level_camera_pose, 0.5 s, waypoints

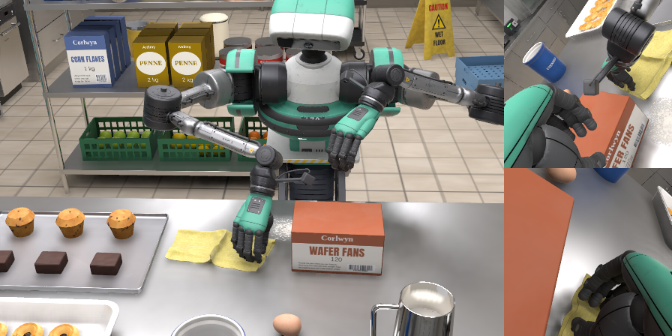R -13 855 1143, -2 100 -1, -38 -2 -92, 20, tips 15 29 125, 21 65 125, 4 64 125, -12 65 122, -28 67 109. L 185 675 1242, -11 99 -9, 73 14 67, 26, tips 15 -26 124, 21 -67 125, 4 -68 125, -13 -68 122, -27 -70 109. Camera 872, -2 48 88, 100 4 0
R497714536498600499462498408020t500500500i500500500m500500500r500500500l500500500 L546669561489599491573514567026t500500500i500500500m500500500r500500500l500500500

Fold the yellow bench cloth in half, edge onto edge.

R497714537498600499462498408003t500510500i500491500m500491500r500489500l500490500 Lr500501500
